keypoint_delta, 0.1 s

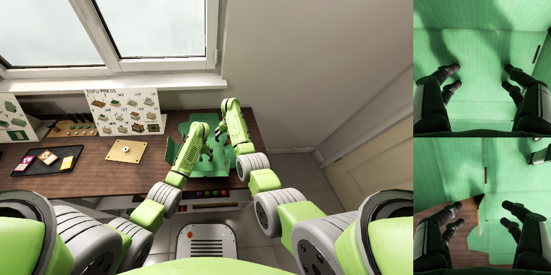R 114 715 516, 0 100 0, -100 0 -2, 72, tips 19 -44 147, 18 44 147, -18 44 147, -18 -44 147. L -31 755 404, 0 100 1, -100 0 -3, 80, tips 19 48 147, 18 -48 146, -18 -49 147, -18 48 146. Base. Head 0 54. Camera 772, 0 81 59, 100 0 0

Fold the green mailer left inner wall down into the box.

R500502500496499501505499501t500500501i500500500m500500500r500500500 L499515499503499497494500495t500500500i500504501m500502500r500491501 B500500500
